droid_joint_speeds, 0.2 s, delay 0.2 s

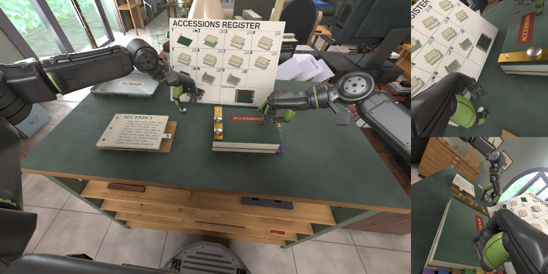R joints 66 51 -57 94 115 -61 -46, 497 -129 69, 7 35 -94, 19 92 35, 0, tips 21 44 80, 17 49 125, 6 44 75, -10 40 66, -20 34 61. L joints 100 42 -98 89 94 -51 6, 571 138 60, 0 0 -100, -74 67 0, 30, tips 15 -25 124, 23 -70 126, 6 -70 125, -10 -40 65, -22 -39 59. Torso joints 324. Base. Head 7 49. Camera 98 10 430, 65 8 -75, 12 -99 0

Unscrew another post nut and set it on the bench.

[-0.01, 0.00, 0.00, 0.00, 0.00, 0.00, -0.01, 1.00, 0.000, 0.000, 0.000, 0.000, 0.000, 0.000, 0.000, 0.000, 0.000, 0.000, 0.000, 0.000, 0.000, 0.000, 0.000, -0.08, -0.31, 0.40, -0.26, 0.73, -0.60, -1.36, 0.65, 0.000, 0.000, 0.000, 0.000, 0.000, 0.000, 0.000, 0.000, 0.000, 0.000, 0.000, 0.000, 0.000, 0.000, 0.000, 0.003, 0.000, 0.000, 0.00, 0.00, 0.00]
